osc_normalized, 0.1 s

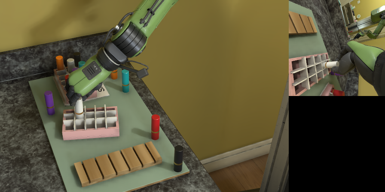R 369 -554 107, -8 -50 -86, 98 -21 3, 8, tips 15 30 124, 15 62 125, 7 44 67, -10 41 60. Base. Camera 1030 87 814, -66 -43 -61, -55 84 0

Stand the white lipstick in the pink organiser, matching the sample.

[0.002, -0.006, -0.036, 0.001, 0.004, 0.032, 1.00, 0.000, 0.000, 0.000, 0.000, 0.000, 0.000, 0.000, 0.000, 0.000, 0.000, 0.000, 0.000, 0.000, 0.000, 0.000]
